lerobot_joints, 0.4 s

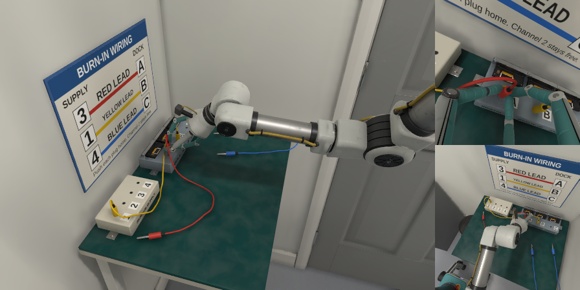R joints 10 24 -8 90 12 -53 108, 681 -419 73, 70 -9 -71, -12 -99 0, 8, tips 0 -15 200, 5 6 198, -5 6 198. Torso joints 505. Base. Camera 319 288 669, 22 -76 -60, -96 -28 0
{"j1.pos": 10.4, "j2.pos": 24.2, "j3.pos": -7.8, "j4.pos": 89.9, "j5.pos": 12.4, "j6.pos": -53.5, "j7.pos": 107.6, "grip.pos": 4, "thumb_x.pos": 0.0, "thumb_y.pos": -15.4, "thumb_z.pos": 199.7, "index_x.pos": 4.8, "index_y.pos": 6.0, "index_z.pos": 197.9, "middle_x.pos": -5.0, "middle_y.pos": 6.1, "middle_z.pos": 197.8, "t1.pos": 504.8, "forward.pos": 0.0, "left.pos": 0.0, "turn_left.pos": 0.0}

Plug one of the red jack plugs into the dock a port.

{"j1.pos": 10.4, "j2.pos": 23.3, "j3.pos": -8.1, "j4.pos": 86.4, "j5.pos": 11.8, "j6.pos": -50.3, "j7.pos": 107.0, "grip.pos": 21, "thumb_x.pos": 0.0, "thumb_y.pos": 16.8, "thumb_z.pos": 185.6, "index_x.pos": -25.4, "index_y.pos": -15.2, "index_z.pos": 179.8, "middle_x.pos": 25.3, "middle_y.pos": -14.1, "middle_z.pos": 179.6, "t1.pos": 504.6, "forward.pos": -0.1, "left.pos": 0.0, "turn_left.pos": 0.0}
